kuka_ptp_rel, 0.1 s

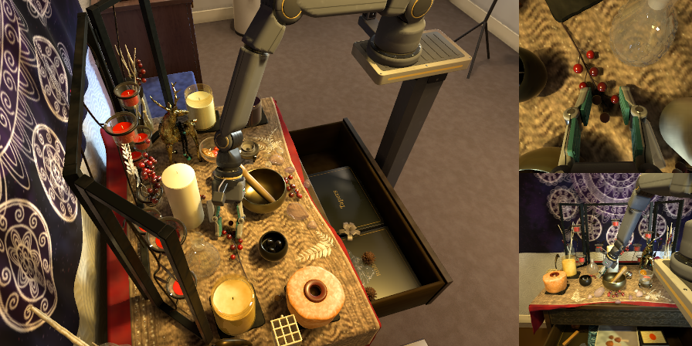R joints -7 76 13 78 -124 -18 -111, 608 244 20, 17 50 -85, 93 -37 -3, 37. Camera 655 703 784, -17 -62 -77, -96 27 0

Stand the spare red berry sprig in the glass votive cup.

PTP_REL {A1 -0.05, A2 -0.84, A3 -0.10, A4 0.69, A5 0.05, A6 -0.10, A7 0.21}
GRIP(24.1)
